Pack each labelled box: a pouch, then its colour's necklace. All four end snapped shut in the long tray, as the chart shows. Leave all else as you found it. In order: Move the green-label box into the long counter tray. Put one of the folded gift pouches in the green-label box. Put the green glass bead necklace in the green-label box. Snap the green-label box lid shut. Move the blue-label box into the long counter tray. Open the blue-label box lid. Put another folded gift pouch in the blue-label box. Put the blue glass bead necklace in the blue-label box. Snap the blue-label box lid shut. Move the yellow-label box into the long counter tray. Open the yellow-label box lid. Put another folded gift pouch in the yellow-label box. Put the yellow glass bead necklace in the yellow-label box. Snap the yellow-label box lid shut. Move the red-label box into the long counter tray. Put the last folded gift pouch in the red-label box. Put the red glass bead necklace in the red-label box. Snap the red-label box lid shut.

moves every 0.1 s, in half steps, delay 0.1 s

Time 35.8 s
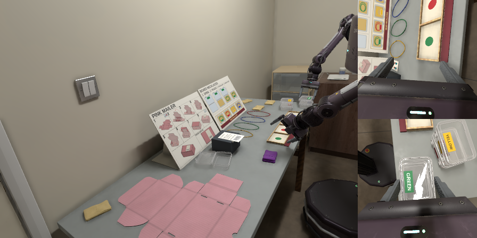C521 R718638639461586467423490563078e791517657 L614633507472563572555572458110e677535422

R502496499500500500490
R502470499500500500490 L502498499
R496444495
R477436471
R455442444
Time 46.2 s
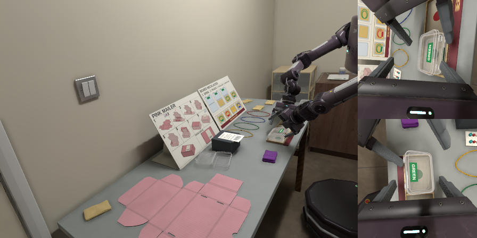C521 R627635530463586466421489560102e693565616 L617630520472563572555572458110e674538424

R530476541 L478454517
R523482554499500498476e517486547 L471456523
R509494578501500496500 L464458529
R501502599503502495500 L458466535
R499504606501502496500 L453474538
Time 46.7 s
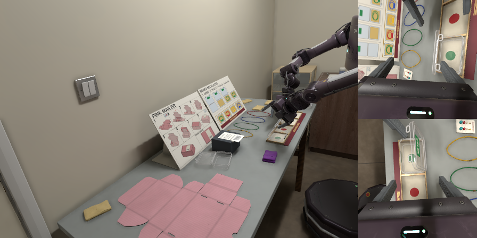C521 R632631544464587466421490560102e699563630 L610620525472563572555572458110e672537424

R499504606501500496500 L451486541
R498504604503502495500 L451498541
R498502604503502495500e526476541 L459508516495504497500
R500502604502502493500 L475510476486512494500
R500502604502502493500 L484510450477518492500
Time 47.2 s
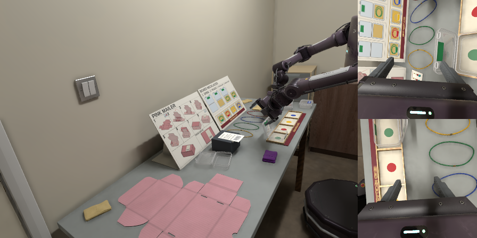C521 R631633576468589469421493561078e709558645 L596618533475566571556570455110e663543432

R499502602503502495500 L486510444474520491500
R499504606503502495500 L486510442476520490500
R499504606503500495500 L486510442476520488500e464486535
R498504604501500496500 L486510442474520489500
R498504604501502496500 L484508442474520491500
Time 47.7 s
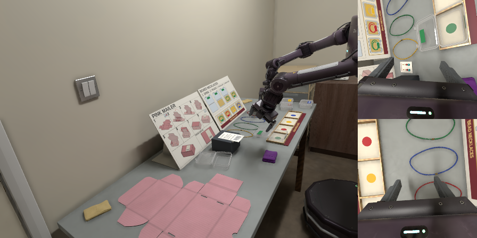C521 R630634604472592471422496562078e716553652 L591621517495582557550551431110e657541438

R501504606503502495500 L488510441474520489500
R500502604503502495500 L485508440474520489500
R499508602503502495500 L485508440476520490500
R500516596502502493500 L485510440476520490500e454480579
R500520581 L486508444477518492500e454476581
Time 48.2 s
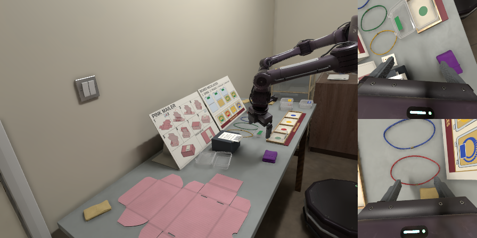C521 R630636633477593473423499563078e718549655 L586624500512592536539529413110e647537451

R500522560501502498500 L484504449482512495500e467484576
R502516537 L490502463491506496500e477492558
R504506515 L499498482496504499500e489500534
R504500501 L505498495
hold
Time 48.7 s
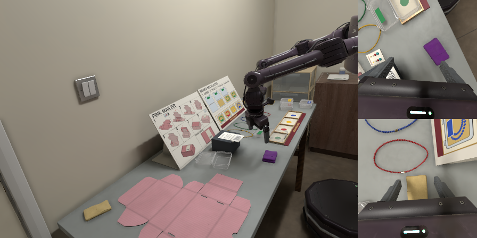C521 R629640645478594473423500564078e714549653 L582625491519595525533518407110e640533464

hold
hold
hold
R503500497 L506498500
L508498500
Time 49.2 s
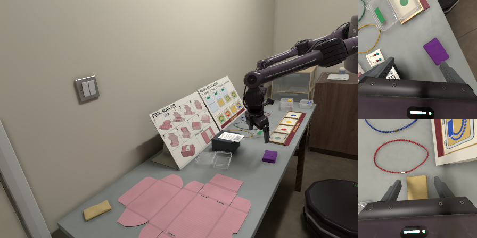C521 R629640645478594473423500564078e714549653 L582626491519595524532517407110e640533465

hold
hold
hold
R507522502
R511544503500502500500
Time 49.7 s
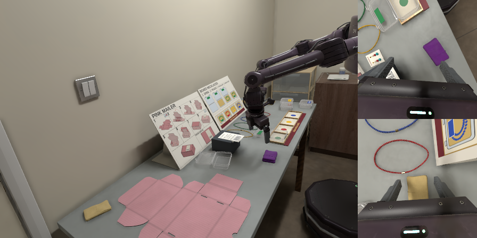C521 R629641644478594473423500564078e714549653 L583626491519595525532518407110e640533464

R509546502
R504534501
R502518499
R504504499
hold
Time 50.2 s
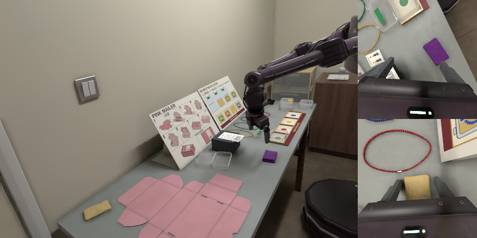C521 R630650645478594474424500565078e713554650 L583626491519595524532517407110e640533464

R504498499500502500465
hold
hold
hold
hold
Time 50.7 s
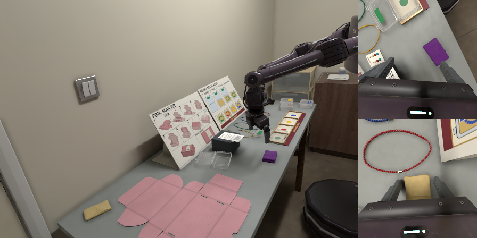C521 R630650645478594474424500565069e713554650 L583626491519595525532518407110e640533464

hold
hold
hold
R504494501
R504470499e498482507
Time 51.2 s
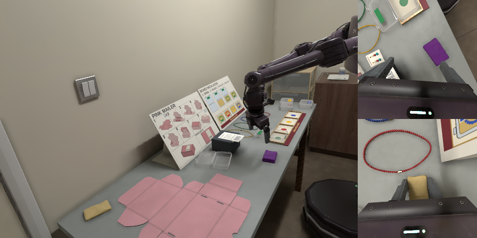C521 R630650645478594474424500565046e713554650 L583626491519595525532518407110e640533464

R501442496
R499424473499498502500
R498422447495498505500
R495438424493498506500
R491458409491498505500
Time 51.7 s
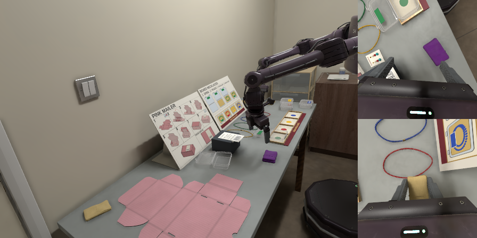C521 R629634637476593472424499565045e718548655 L583626491519595525532518407110e640533464

R490480397491498505500
R489492393493498506500
R491498393493498506500
R491496393491498507500e475516478
R491498394491498507500e473516477
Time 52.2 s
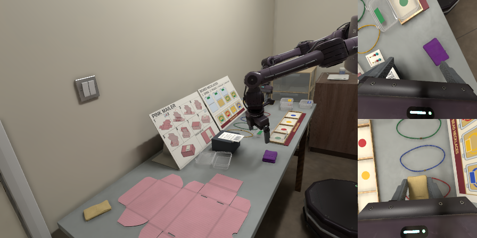C521 R626630608472589465423500563045e716551653 L583626491519595524532518407110e640533464

R489496395493498506500e471520471
R491498394493500506500e470524467
R491496394491500507500e469522465
R492496396491498507500
R491496394493498506500
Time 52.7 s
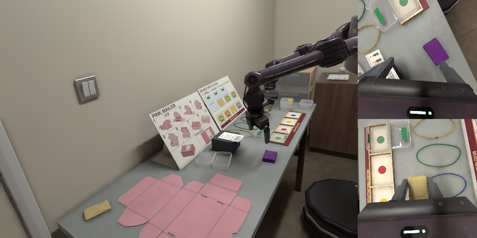C521 R623630582468585459422500563045e710556646 L583626490519595525532518407110e640533464

R491498394493498506500
R490496397493498506500
R490496397491498507500
R492496396491498507500e465514443
R492498396493500506500e466512439
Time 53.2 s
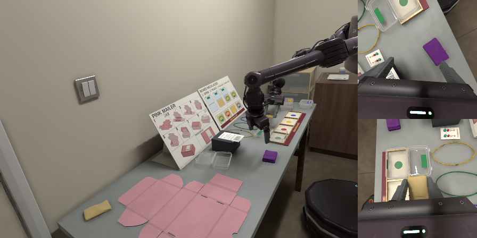C521 R619629550464580452421500561045e701563633 L582626490519595525532518407110e640533464

R492496396493500506500e469514434
R493500400493498506500e473514433
R493504408493498506500e477512434
R494508427495500504500e484510442
R498508447497500503500
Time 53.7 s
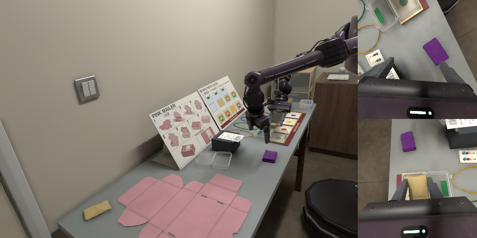C521 R616630522461575447420500560045e694566617 L582626490519595525532518407110e640533464

R501504473
hold
hold
hold
hold
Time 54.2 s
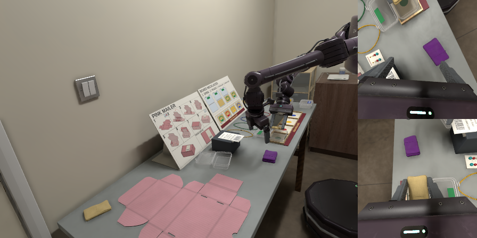C521 R615631517460574447420500560045e692567611 L583626491519595525532518407110e640533464

hold
R502496501
hold
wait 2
R501512504
R501526504
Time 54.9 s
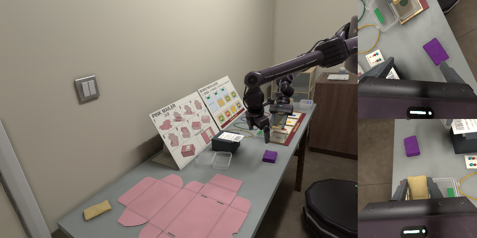C521 R615631517460574447420500560045e692567611 L583626491519595525532518407110e640533464

R505536505
R508538506
R510530512
R513516515500500500525 L508498506500498500460
R511506511 L514502529496494501460e499496498
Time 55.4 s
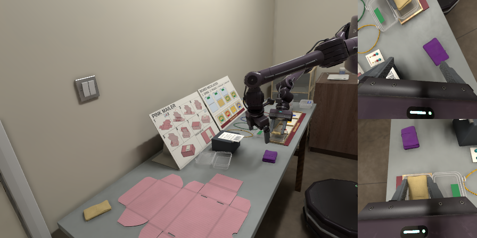C521 R616640519460575447420500560045e694570610 L582626491519595525533518407110e640533464

Re498498499 L522506556493490504460e504494491
R502498501 L529508575491484505500e502500493
L533512586491482505460
L532514593489482505460
R502492501 L531512595489482505460
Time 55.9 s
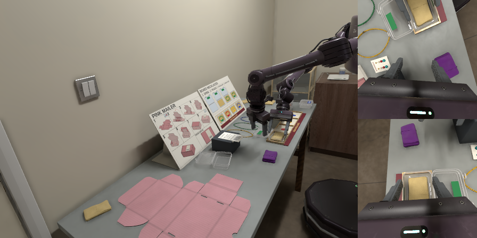C521 R616641520460575447420500560070e695571611 L588628506514597520542513410069e641533461

R503464503 L533512595489482505470
R506436507500502500532 L533510595489482505500
R527432530502502499500 L533510595489482505500
R549444557 L534512592489482505500
R565466575504500499500e536488583 L534512592489482505500
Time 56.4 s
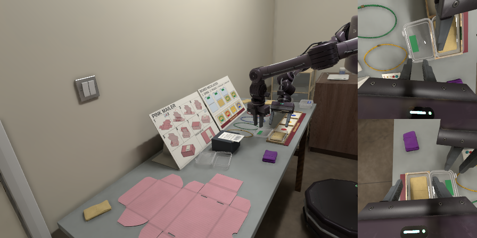C521 R620629524460575448421500561070e695568617 L597633534506599510558505419024e638536473

R573484581506500498500e544488583 L532512593489482505500
R573494583e555492578 L531516587489482505500
R573500583504500499500e563492576 L528518577491484505500
R573502583506500498500e566486571 L524518562495488504500
R575504583506500498500e571482567 L519516545496494501500
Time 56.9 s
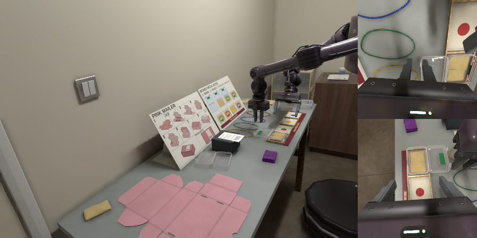C521 R639626547460577451421498561102e709566640 L604637558501600501571500429024e638541495

R575502581504502499500e578478563 L510508522498498501500
R573502581504502499500e583474558
R573502581506500498500e585470551 L501498498
R572502579506500498500e586462547
R570502580504500499500
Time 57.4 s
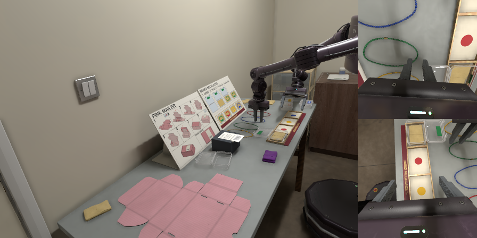C521 R659626570460580455422496562102e732559657 L606639562500600500572500430024e639543502

R571502582504500499500
R571500582504502499500
R572500579506502498500
R572502579506500498500
R570502580504500499500
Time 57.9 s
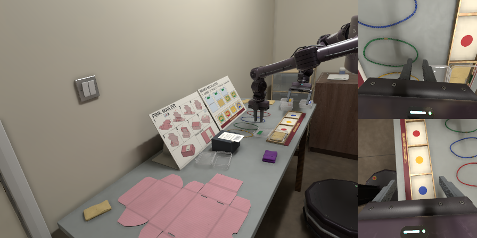C521 R679626593460582459422494563102e759545665 L606639563500600500572500430024e639543502

R571500582504502499500
R573500581506500498500
R572500579506500498500
R570500580504502499500
R571500582504502499500
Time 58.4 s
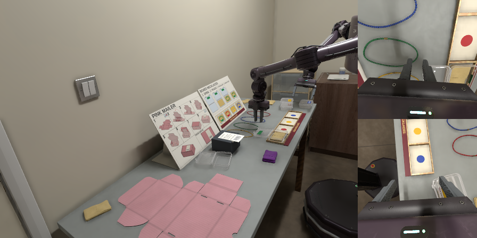C521 R698627615461584463423492563102e782525662 L606639563500600500572500430024e639543502

R572502579504500499500e546452471
R569508576504500499500
R561516570504502499500
R548526551504502499500
R530532531
